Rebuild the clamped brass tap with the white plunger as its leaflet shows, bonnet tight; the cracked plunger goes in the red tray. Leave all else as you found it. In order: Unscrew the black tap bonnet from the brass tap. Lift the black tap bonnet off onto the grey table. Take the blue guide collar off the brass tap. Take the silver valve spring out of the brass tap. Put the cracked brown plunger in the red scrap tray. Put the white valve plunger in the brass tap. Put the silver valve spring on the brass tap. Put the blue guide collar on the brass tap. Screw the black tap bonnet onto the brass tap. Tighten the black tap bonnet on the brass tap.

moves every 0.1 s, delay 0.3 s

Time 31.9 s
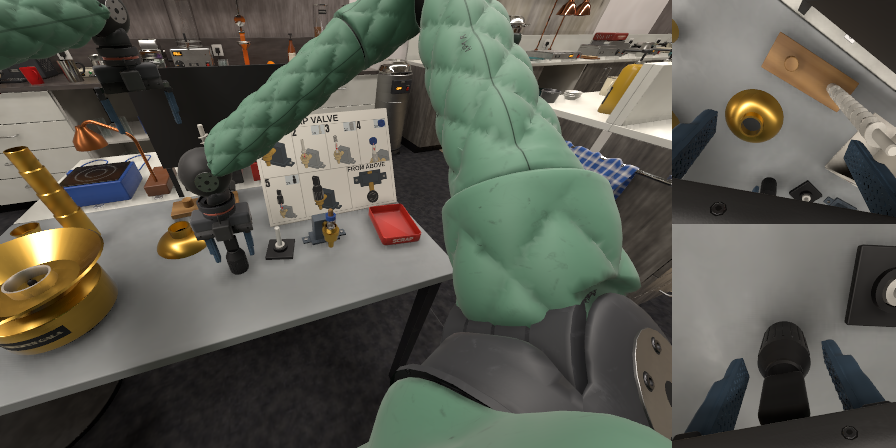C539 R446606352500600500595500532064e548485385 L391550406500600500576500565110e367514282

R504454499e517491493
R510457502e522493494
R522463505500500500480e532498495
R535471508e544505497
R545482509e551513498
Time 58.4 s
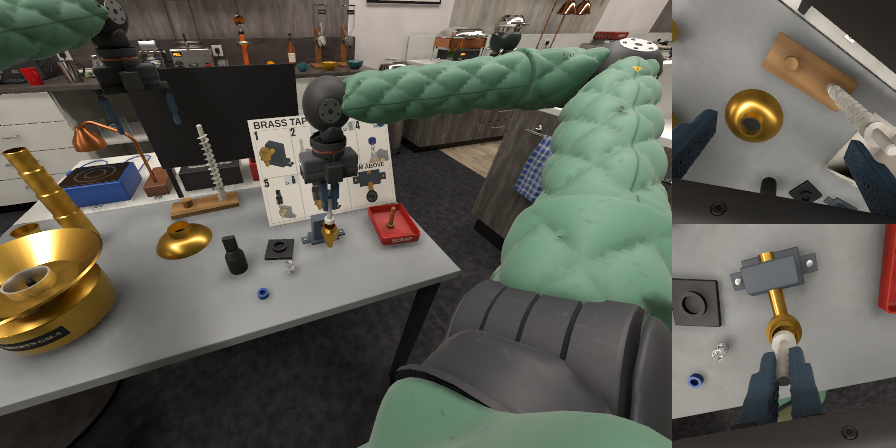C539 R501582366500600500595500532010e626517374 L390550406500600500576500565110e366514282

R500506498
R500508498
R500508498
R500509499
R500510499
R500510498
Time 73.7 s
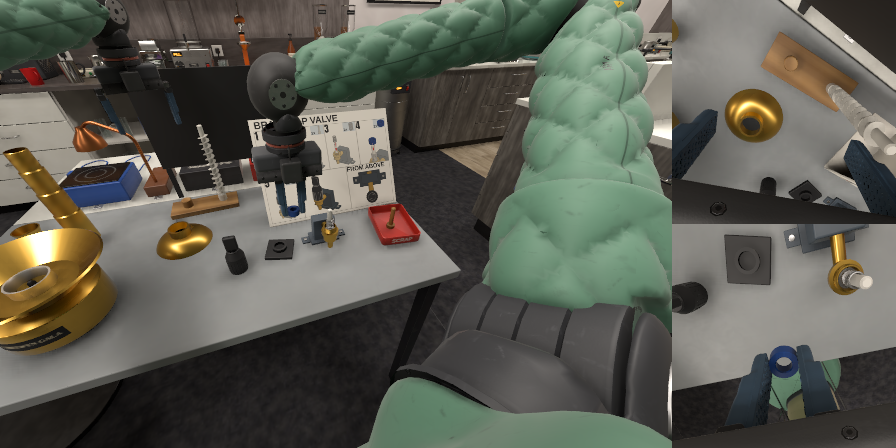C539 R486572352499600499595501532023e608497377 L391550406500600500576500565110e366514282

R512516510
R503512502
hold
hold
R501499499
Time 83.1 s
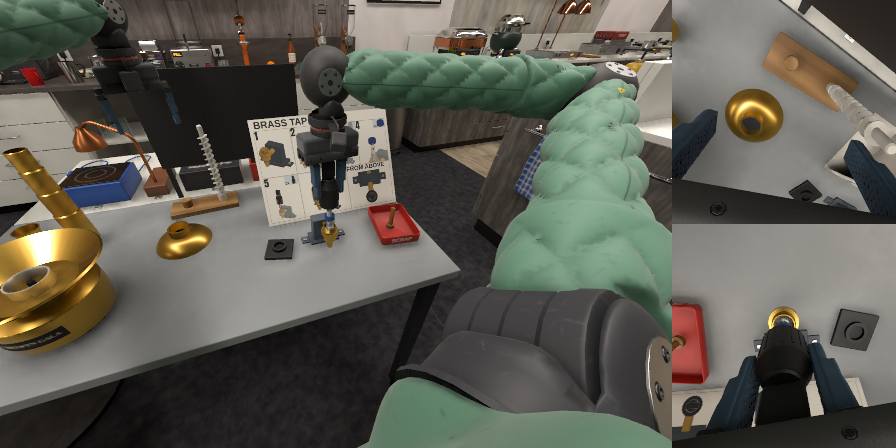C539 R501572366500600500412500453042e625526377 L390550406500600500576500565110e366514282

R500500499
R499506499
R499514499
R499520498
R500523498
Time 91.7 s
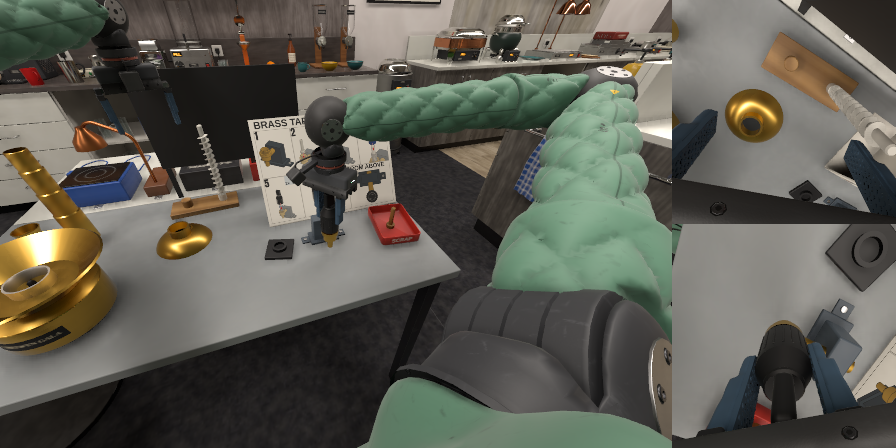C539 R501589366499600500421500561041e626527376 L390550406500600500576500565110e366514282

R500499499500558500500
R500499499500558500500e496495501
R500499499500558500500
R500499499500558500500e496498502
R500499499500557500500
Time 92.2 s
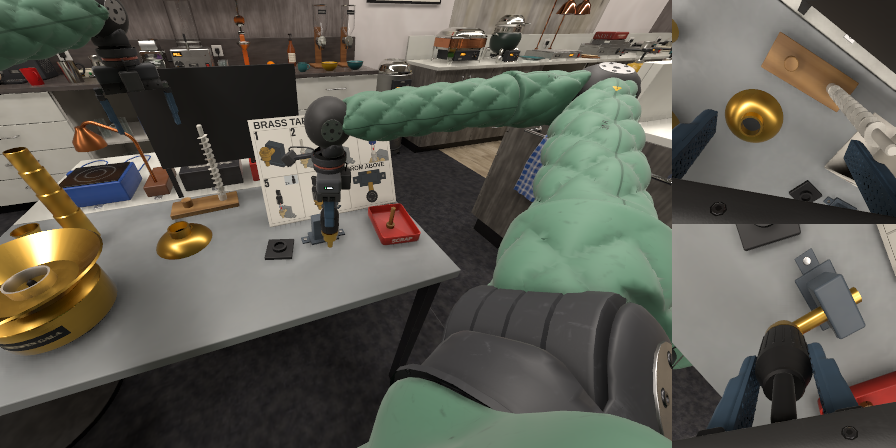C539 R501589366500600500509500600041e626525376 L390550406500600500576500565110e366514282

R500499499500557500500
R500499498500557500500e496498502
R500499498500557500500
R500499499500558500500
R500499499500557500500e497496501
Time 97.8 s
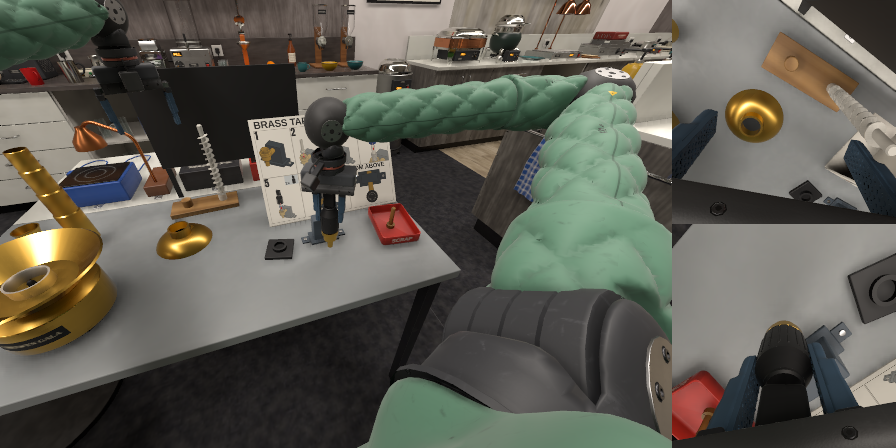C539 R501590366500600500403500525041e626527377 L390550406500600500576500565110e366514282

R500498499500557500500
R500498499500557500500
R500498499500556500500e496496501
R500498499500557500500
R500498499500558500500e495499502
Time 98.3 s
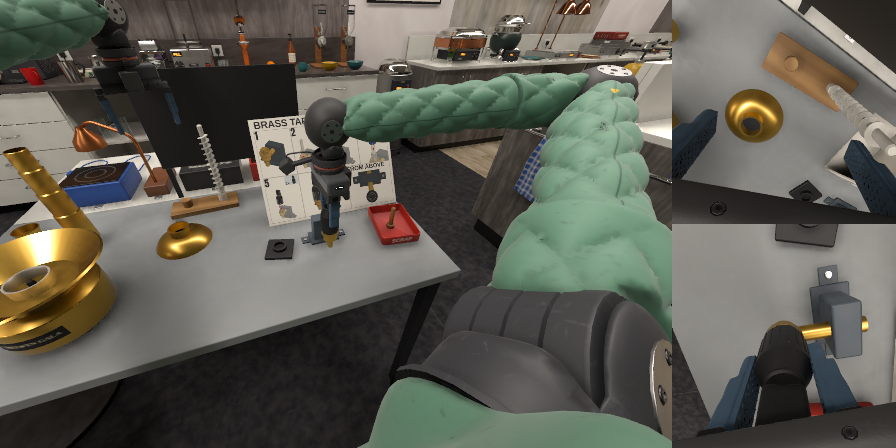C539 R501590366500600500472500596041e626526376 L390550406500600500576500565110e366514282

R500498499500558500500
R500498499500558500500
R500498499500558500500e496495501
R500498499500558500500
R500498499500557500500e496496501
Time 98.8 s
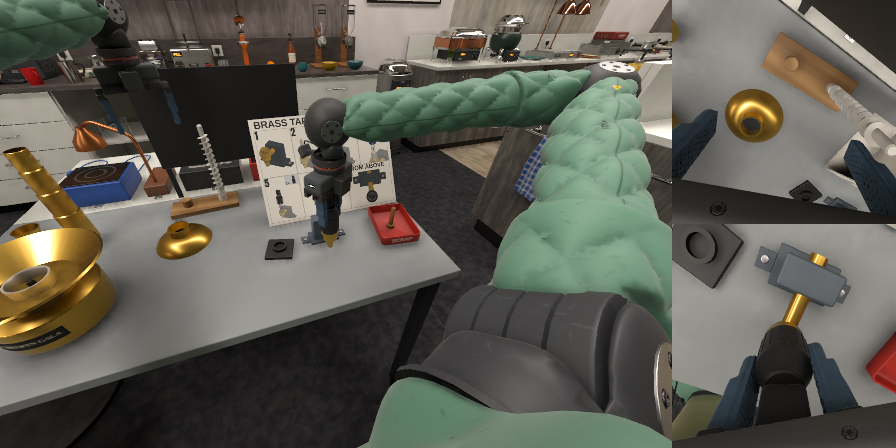C539 R501590366500600500566500575041e626525376 L390550406500600500576500565110e366514282

R500498499500557500500
R500498499500558500500e497496501
R500498499500558500500
R500498499500557500515e497498502
R500498499500541500500
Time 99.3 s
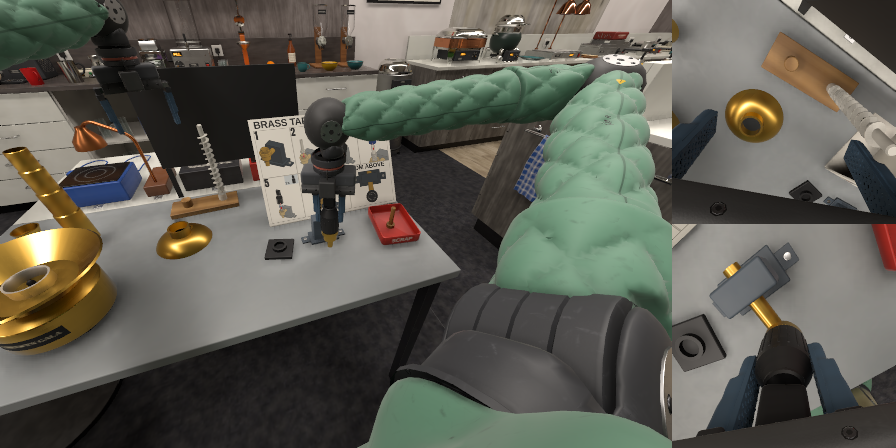C539 R501590366500600500599500483041e626522376 L390550406500600500576500565110e366514282

R500498499500519500500
hold
hold
hold
hold
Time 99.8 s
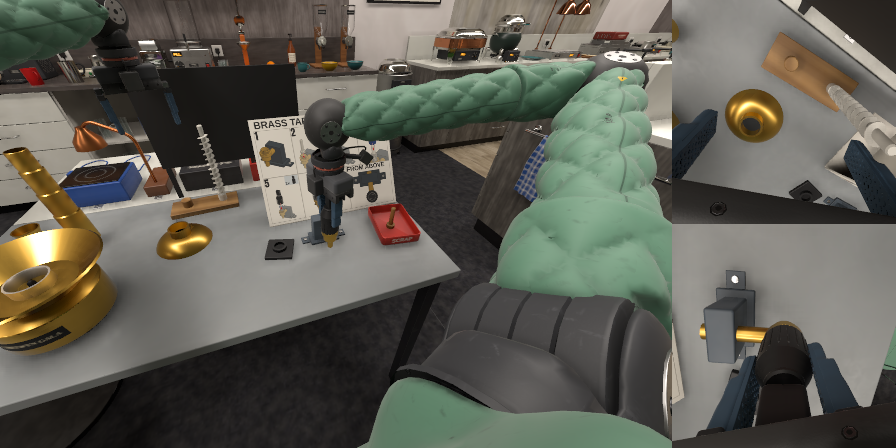C539 R501590366500600500559500419041e626521376 L390550406500600500576500565110e366514282

R500498498500484500500
R500498498500462500500
R500498498500447500500e497504503
R500499499500443500500
R500499499500443500500
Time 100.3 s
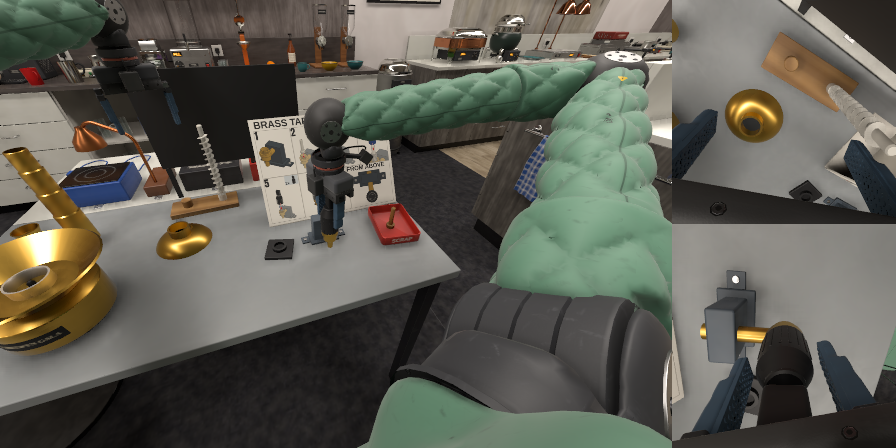C539 R501590366500600500564500423056e626521375 L390550406500600500576500565110e366514282

R500498499500444500500e497504503
R500498498500442500500
R500499498500443500500
R500499499500443500500e497503503
R500498499500443500500
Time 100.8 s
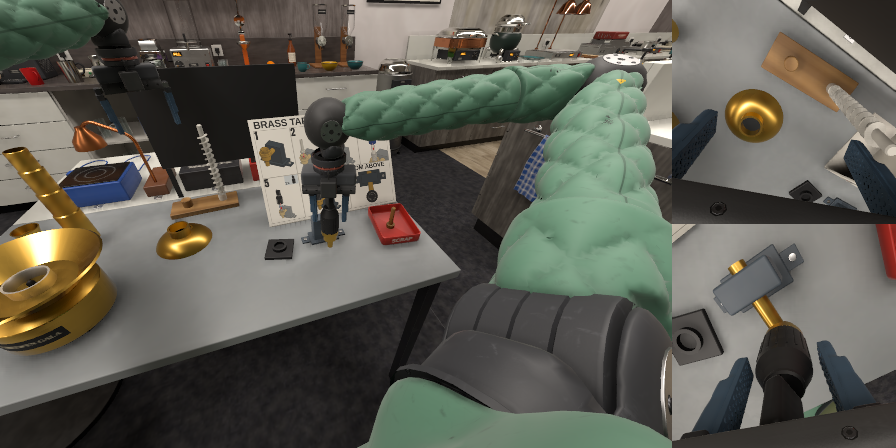C539 R501590366500600500599500511056e626523376 L390550406500600500576500565110e366514282

R500499499500442500500e497505503
R500498498500442500500
R500499498500443500500
R500498499500443500500e497503503
R500498499500443500500
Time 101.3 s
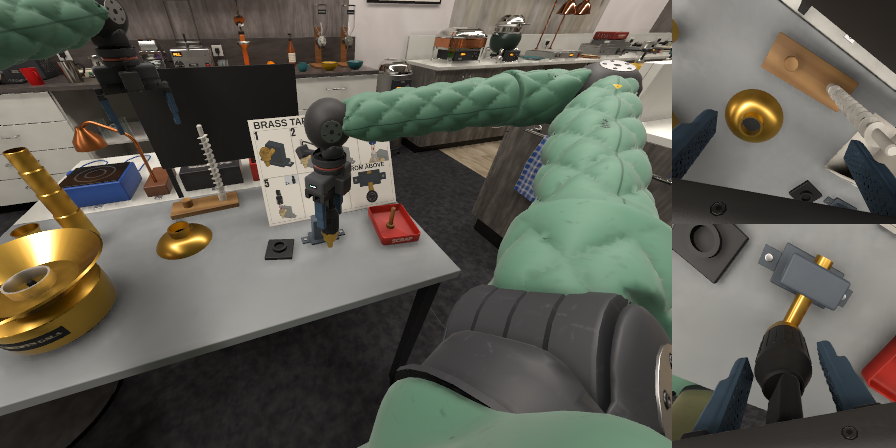C539 R501590366500600500543500590056e626525376 L390550406500600500576500565110e366514282

R500498499500442500500
R500498498501442500500e497503503
R500499498501443500500
R500499499500443500500
R499498499500443500500e498503503
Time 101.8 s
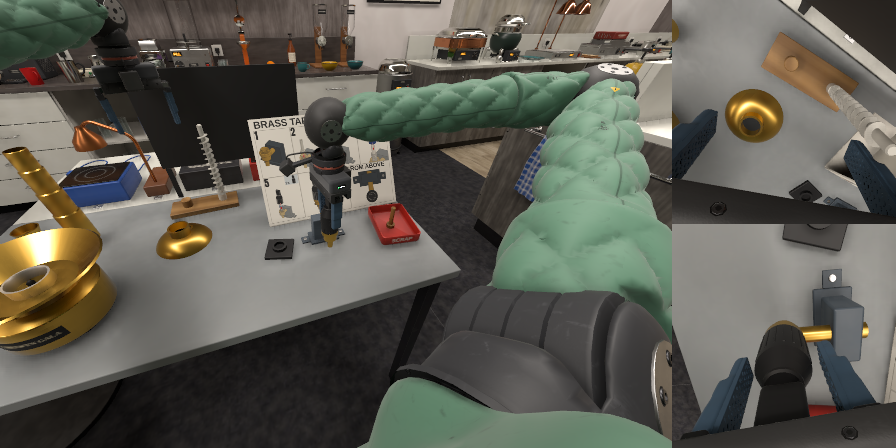C539 R501590366500600499445501584056e626526376 L390550406500600500576500565110e366514282

R499498499500443500500
R500499498500443500500
R500498499500442500500e499502502
R500498498500443500500
R500499499500455500500
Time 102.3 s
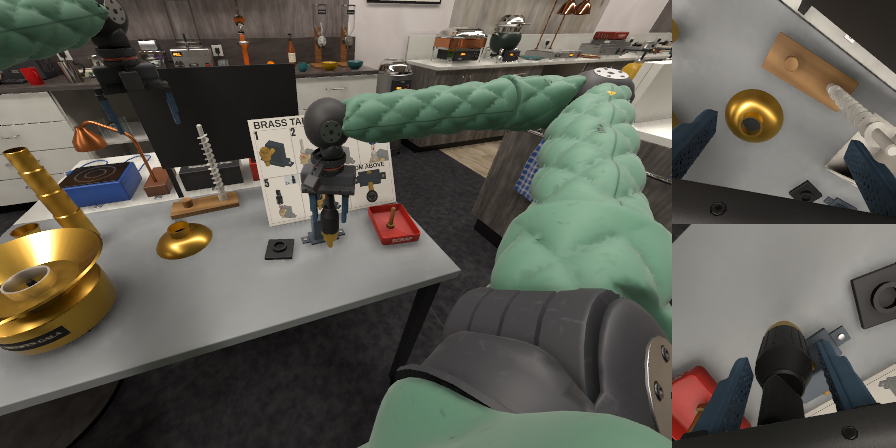C539 R501590366500600500400500498056e626528377 L390550406500600500576500565110e366514282

R500498499500477500500
hold
hold
hold
R500499498500500500460
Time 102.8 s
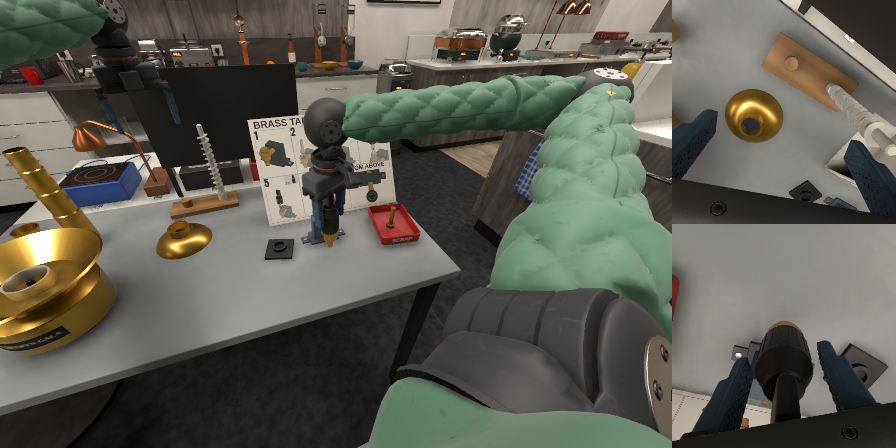C539 R501590366500600500433500426056e626528377 L390550406500600500576500565110e366514282

R500499498500500500460
R500499499500500500460
R500498499500500500490
R500498499500512500490
R500498499500534500490e498502502
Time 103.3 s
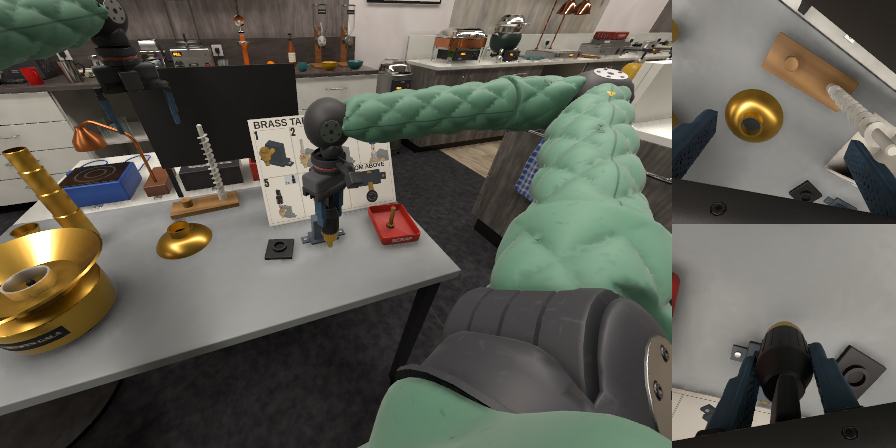C539 R501590366500600500433500426042e626528377 L390550406500600500576500565110e366514282

R500498499500551500500
R500498499500557500500
R500498499500559500500e498498501
R500498499501558500500
R500498499501558500500
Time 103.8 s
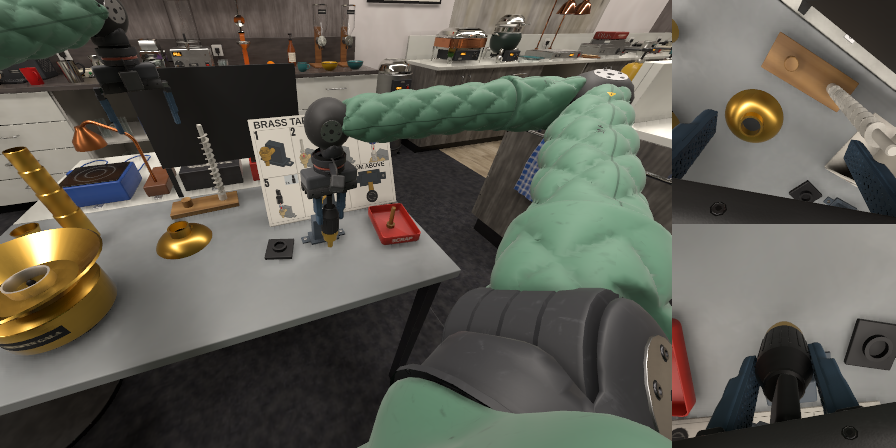C539 R501590366500600500405500468042e626528377 L390550406500600500576500565110e366514282

R500498499500558500500e497497501
R500498499500558500500
R500498499501558500500e497499502
R500498499500557500500
R500498499500559500500
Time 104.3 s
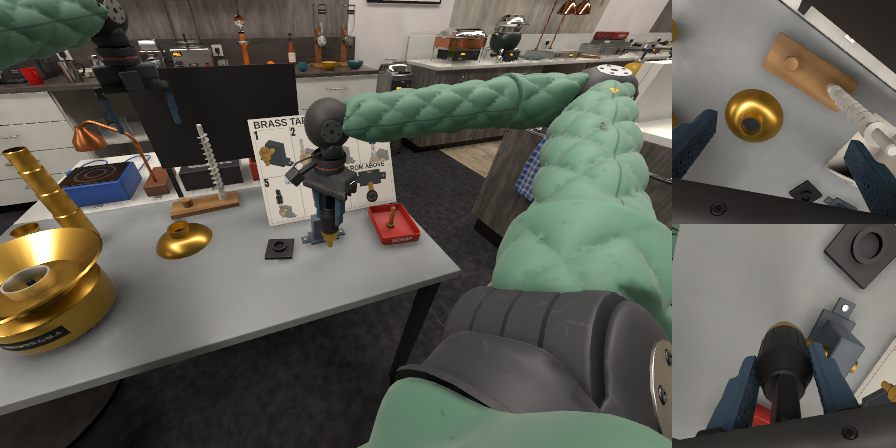C539 R501590366500600500424500565042e626526376 L390550406500600500576500565110e366514282

R500498499500558499500e496498503
R500498499500558499500
R500498499500557500500
R500498499500557500500
R501498499500557499500e496498502
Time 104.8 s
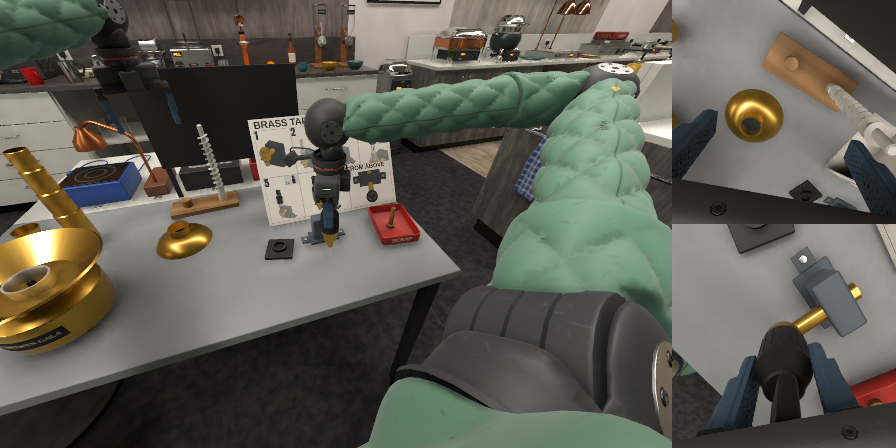C539 R501590366500600500516500599042e626526376 L390550406500600500576500565110e366514282

R500498498500557500500
R500498498500558500500
R500498498500557500500e496494501
R500498498500555500500
R500498498500551500500e496499502
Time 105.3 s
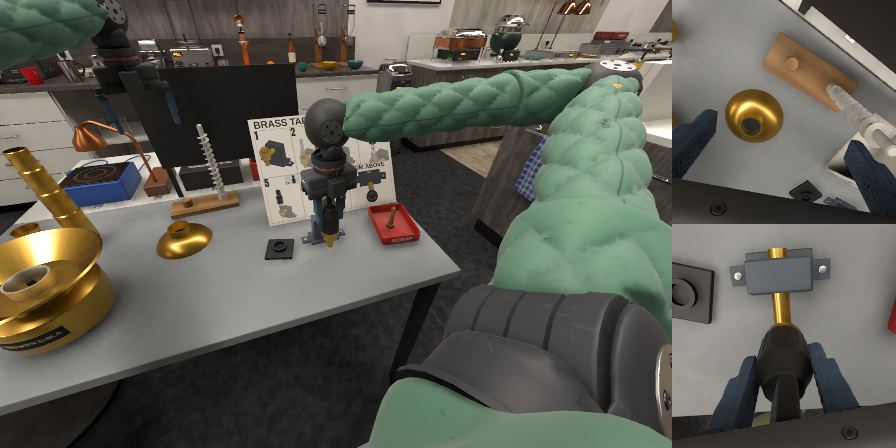C539 R501590366500600500593500538042e626525376 L390550406500600500576500565110e366514282

R500498498500544500500
R500498498500537500500
R500498498500531500500
R500498498500525500500
R500498498500519500500
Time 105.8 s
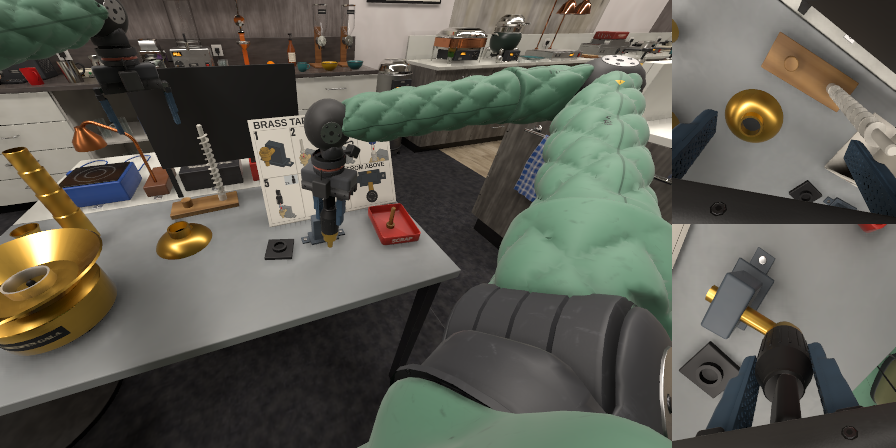C539 R501590366500600500588500453042e626523376 L390550406500600500576500565110e366514282

R500498499500515500500
R500498499500511500500
hold
hold
hold
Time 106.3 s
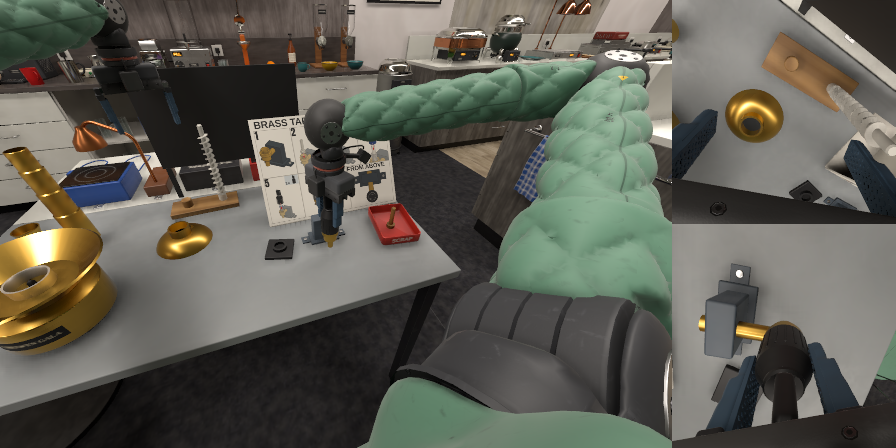C539 R501590366500600500566500425042e626521375 L390550406500600500576500565110e366514282

R500498499500501500523
hold
hold
hold
R500497498
R500489498e498499501
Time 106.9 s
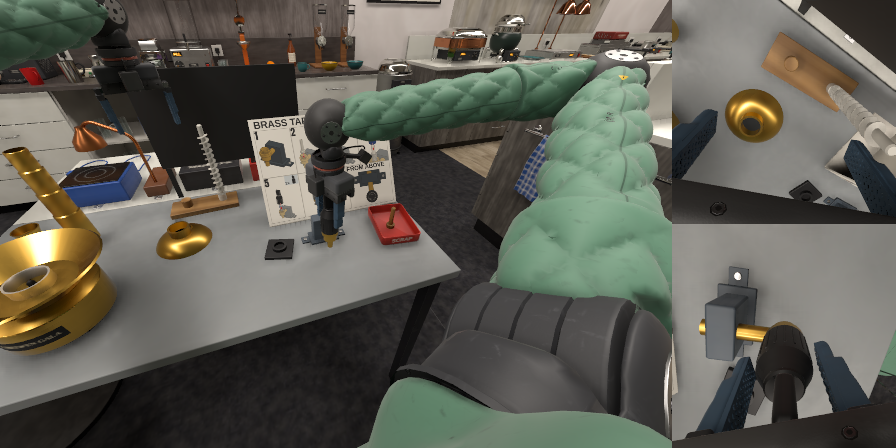C539 R501590366500600500564500423063e626521375 L390550406500600500576500565110e366514282

R500478498e498498500
R500465499e499492498
R500454498e498487497
R500447497e498484496
R501448493e498484496
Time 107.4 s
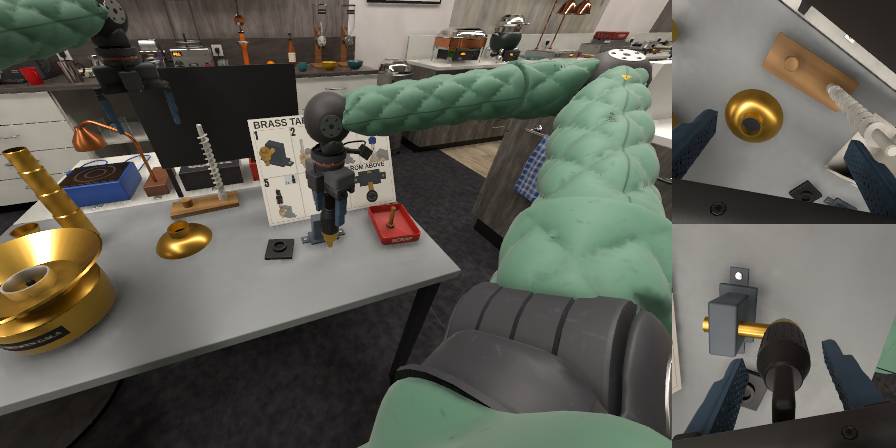C539 R501586366500600500564500423064e626521375 L390550406500600500576500565110e366514282

R504451485e500484494
R507456478e501487494
R507468479
R505478483
R503490490
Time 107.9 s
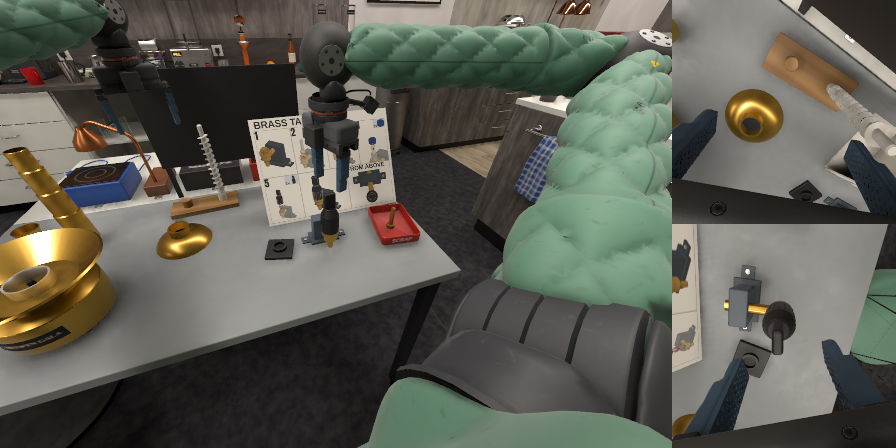C539 R502562363500600500564500423064e627513371 L390550406500600500576500565110e366514282

R501496496
hold
hold
hold
hold
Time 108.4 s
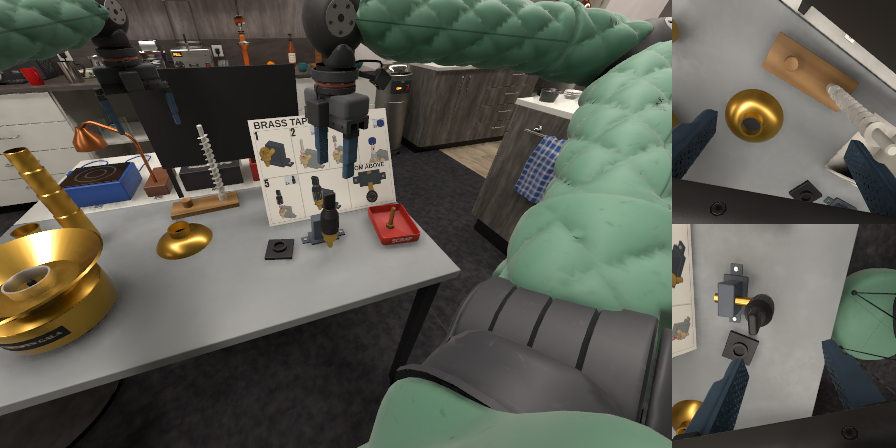C539 R504553357500600500564500423064e628511370 L390550406500600500576500565110e366514282

hold
hold
hold
hold
hold
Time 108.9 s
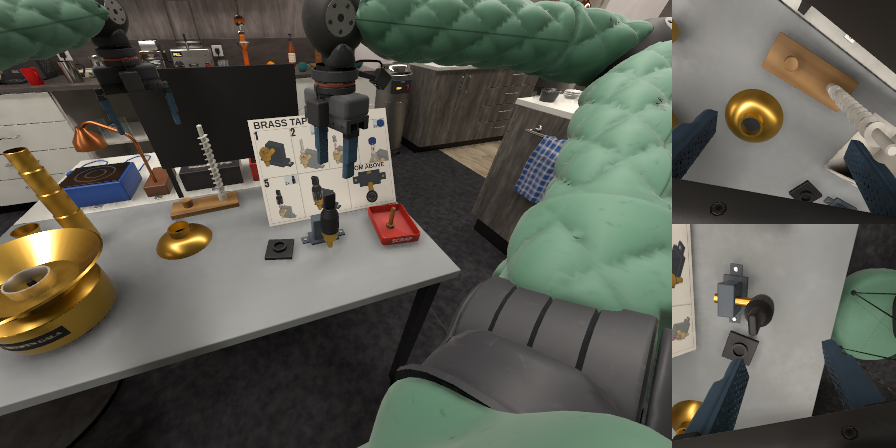C539 R504553357500600500564500423064e628511369 L390550406500600500576500565110e366514282

hold
hold
hold
hold
hold
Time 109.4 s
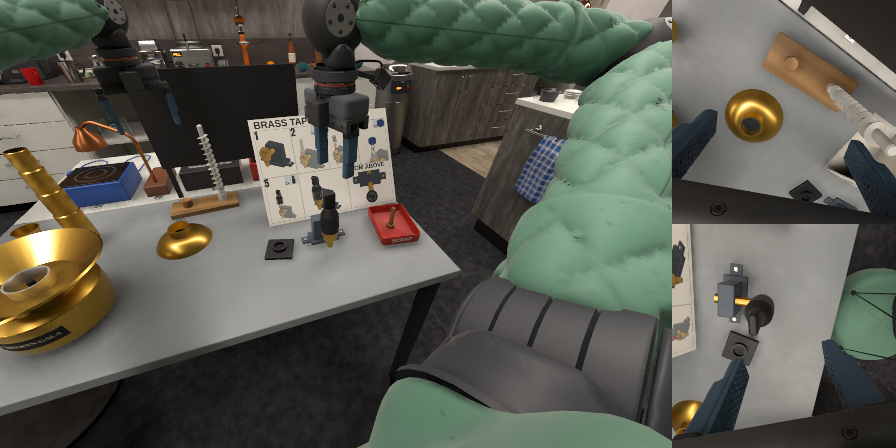C539 R504553357500600500564500423064e628511369 L390550406500600500576500565110e366514282

done
